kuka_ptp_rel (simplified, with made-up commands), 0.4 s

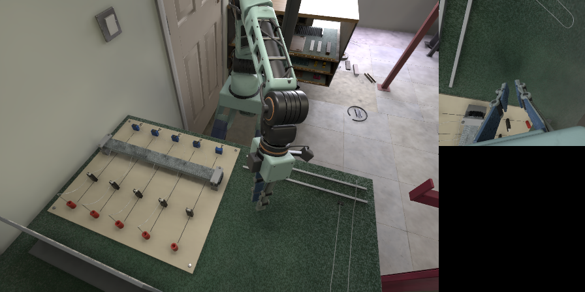R joints -8 30 20 81 -18 58 85, 605 204 92, 25 0 -97, 77 61 20, 19. Torso joints 236. Base. Camera 873 201 644, -58 -23 -78, -35 94 -2

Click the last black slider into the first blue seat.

PTP_REL {A1 -5.54, A2 3.01, A3 1.81, A4 -5.26, A5 5.79, A6 5.69, A7 19.01}
